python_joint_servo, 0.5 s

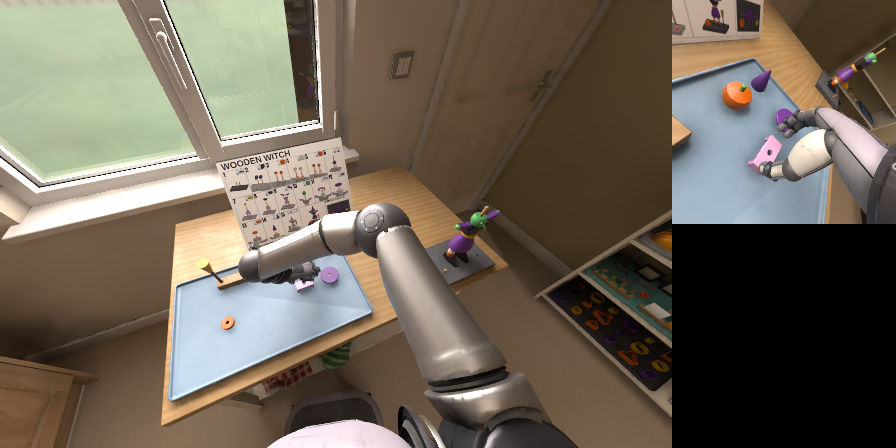R joints 97 -4 57 85 -95 -91 163, 459 47 55, 8 3 -100, 28 -96 0, 48, tips 13 9 105, 20 69 105, 6 69 105, -9 34 55. Torso joints 768. Base. Head -7 49. Camera 129 -10 658, 66 -8 -75, -13 -99 0
arm.servo_j([1.699, -0.078, 0.993, 1.476, -1.662, -1.588, 2.853])
arm.gripper.move(0.048)
arm.move_thumb(0.013, 0.009, 0.105)
arm.move_index(0.020, 0.069, 0.105)
arm.move_middle(0.006, 0.069, 0.105)
arm.move_ring(-0.009, 0.034, 0.055)
torso.move(0.768)
base.move(0.000, 0.000, 0.000)
head.move(-0.129, 0.848)

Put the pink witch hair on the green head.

arm.servo_j([1.702, -0.072, 0.992, 1.487, -1.663, -1.586, 2.857])
arm.move_thumb(0.013, 0.008, 0.105)
arm.move_index(0.020, 0.070, 0.105)
arm.move_middle(0.005, 0.069, 0.105)
